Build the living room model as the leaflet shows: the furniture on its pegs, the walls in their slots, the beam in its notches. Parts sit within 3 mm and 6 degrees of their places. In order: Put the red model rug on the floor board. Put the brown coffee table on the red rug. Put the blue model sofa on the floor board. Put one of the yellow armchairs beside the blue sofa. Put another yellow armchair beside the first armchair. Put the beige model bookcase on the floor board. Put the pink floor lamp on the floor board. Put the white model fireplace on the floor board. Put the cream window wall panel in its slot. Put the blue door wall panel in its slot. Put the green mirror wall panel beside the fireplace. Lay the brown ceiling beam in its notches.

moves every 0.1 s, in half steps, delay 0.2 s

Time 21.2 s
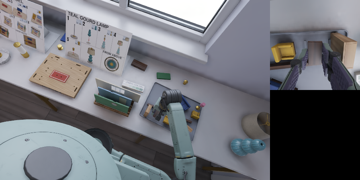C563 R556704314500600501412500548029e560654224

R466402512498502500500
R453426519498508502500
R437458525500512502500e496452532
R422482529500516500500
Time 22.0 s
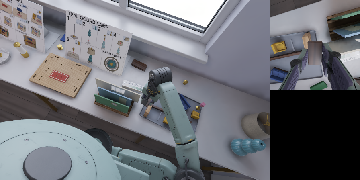C563 R531682323501600499421501561029e559634238

R390500541500532502500e512500602
R388500541502534502500e509506614
R386500541502534500500e501510625
R386500543502534500500e491506630
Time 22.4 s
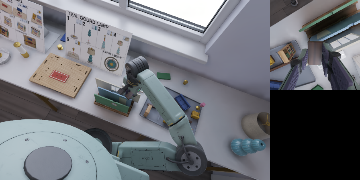C563 R508682331501600499437501578029e561632259

R390502543500536502500e480512635
R388500543500538502500e468510633
R390500541500538502500e455506626
R391500539502536500500e446506620
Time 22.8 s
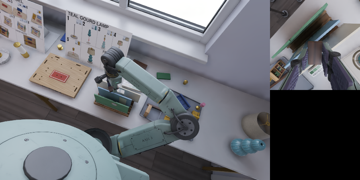C563 R485682340501600499459501591029e556633287

R388500541502536500500e434502615
R386502543502536500500e425504610
R386502543500536502500e418502599
R388500543502536502500e412508594
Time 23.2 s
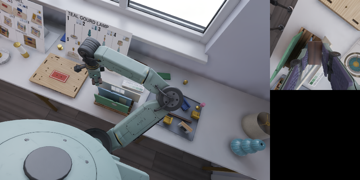C563 R462682348501600499483501599029e543633311

R388500543502536502500e407510586
R386502543502534500500e403502573
R388510543502530500500e398492559
R390514543502528502500e399508557
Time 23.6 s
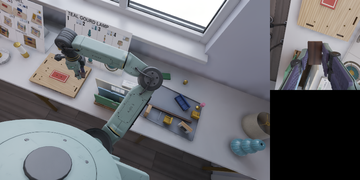C563 R439682357501600499508501600029e523634329

R392524544502528502500e399528557
R401534541502524502500e406532547
R411548536502518500500
R424562531502514500500
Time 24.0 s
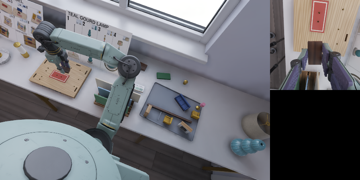C563 R416687365501600499527501596029e502637340

R445576524502510502500
R464584516502504502500
R483578510
R495562505
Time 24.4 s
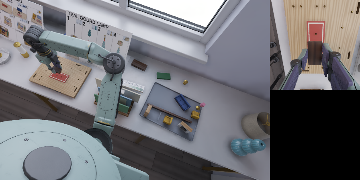C563 R403701370500600499534501594029e490644345

R500538502
R502520500
hold
hold
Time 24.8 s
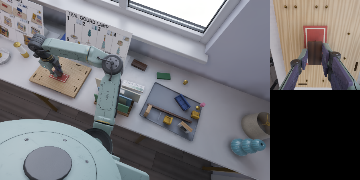C563 R403710370500600500534500594029e490648346

R500500502
hold
R500502500
R500504500498500498500
R500508502498502496500
R500512502
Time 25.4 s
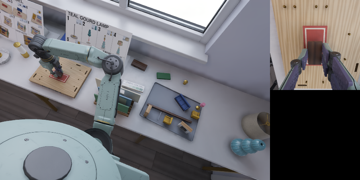C563 R403711371500600500533500594029e489649347

R500514500
R500512500
R500516500
R500518500
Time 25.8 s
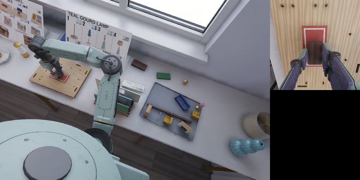C563 R403712371502600500534500594029e488649347

R500522500
hold
hold
R500506500
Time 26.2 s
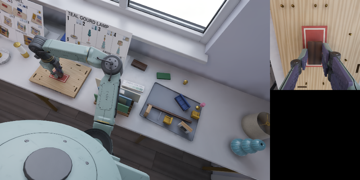C563 R403712371501600500534500594029e489649347

R502480500
R502476500
hold
hold
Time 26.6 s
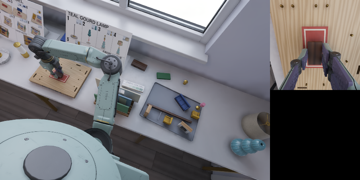C563 R402711371502600499534500594029e488649347

hold
R498500498504498502500
R498502498510498503500
R500506500
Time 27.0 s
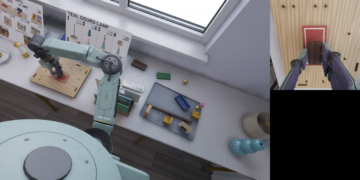C563 R402711371501600501534499594029e489648347

R500512500
R500514500
R500512500
R500510500
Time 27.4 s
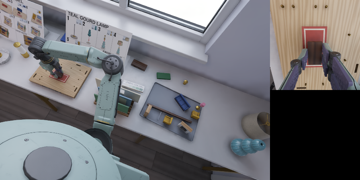C563 R402713371501600503534497594029e489649346

R500510500
hold
hold
R500504500500500500510
hold
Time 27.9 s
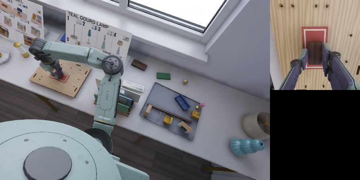C563 R402714370501600503534497594029e489649347

R500504500
hold
hold
hold
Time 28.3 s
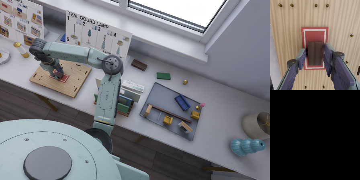C563 R402715371501600503534497594039e489650347

R502476500
R504448500
R514426500
R527418495500500500519
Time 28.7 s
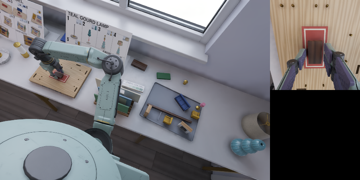C563 R403710371501600504533496594039e490647346

R545422493500502500500
R557432491
R576444487500504500500
R588454486498506500500
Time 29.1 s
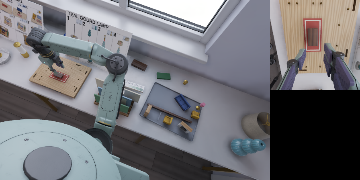C563 R411694369500600504534496594039e498639342

R599466483498508500500
R607474482498510500500
R613486481498510500500
R617492482498512500500
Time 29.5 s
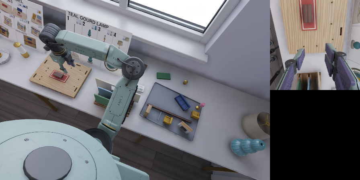C563 R431686366500600504539496592052e516635334

R617498482498512500500
R615500481498512500500
R615502481498512500500e583520431
R619502480498514500500e579522425
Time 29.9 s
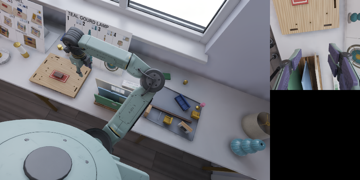C563 R458685361500600503548497588058e535636321

R617502482498514500500e572522422
R617500482498514498500e566520419
R613500481498512498500
R615500481498514500500
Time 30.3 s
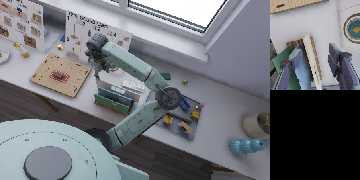C563 R479685358500600503555498583058e551641305

R615502481498514500500
R615502481498514500500e534490403
R615500481498514498500e525482404
R617498482498514498500e522496412
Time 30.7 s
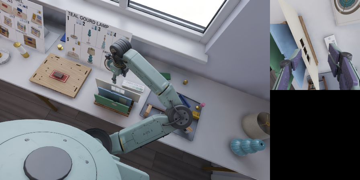C563 R502685354499600502563499578058e561644286

R615500481500514500500
R615502481500514500500
R615500481498514498500e504486432
R615500481498514498500e497476437
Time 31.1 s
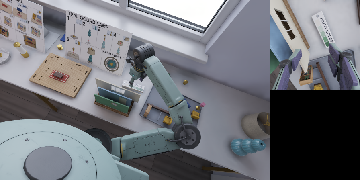C563 R527685350499600502570499571058e565646270

R613498481500514498500
R613500481500512500500
R617500482498512500500
R615502481498512498500
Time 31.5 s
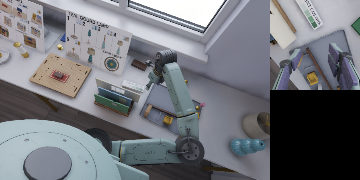C563 R550685346499600501577500564058e565644258

R615504481500512498500
R615510481500510498500
R615518481500510498500
R611526483498510498500
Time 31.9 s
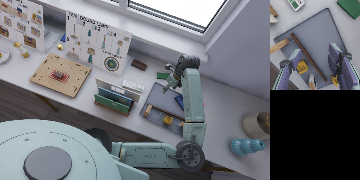C563 R574686342499600501582500557058e566646254

R602538486498508498500
R588550488500506498500
R568562490
R549568492500502498500
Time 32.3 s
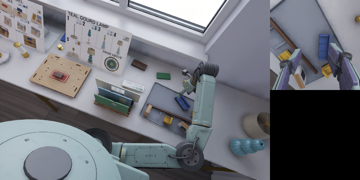C563 R595693338499600500585501553058e567651255

R527566497
R512558501
R504534500
hold
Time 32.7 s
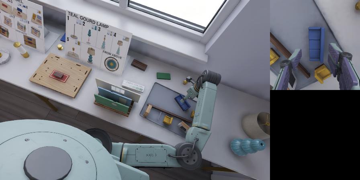C563 R603706337500600500586501552058e568657255

hold
hold
R500514502
R502528502
R502538500
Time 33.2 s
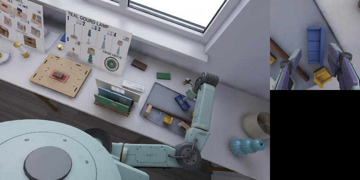C563 R603708337500600500586500552058e568658254

R500538500
R498538500
R500538500
R502528500
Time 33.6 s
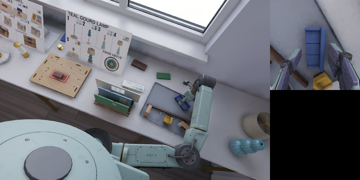C563 R603715337500600500586500552058e568662254

R500516500
R498506500
R500502500
hold
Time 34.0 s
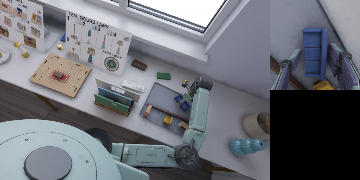C563 R603720337500600500586500552058e569664254

R500500500500498500477
hold
hold
hold
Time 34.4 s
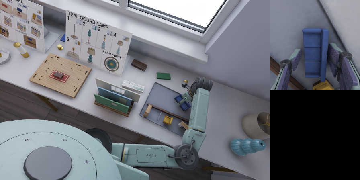C563 R603721337500600500585500553056e569664254

hold
hold
hold
hold
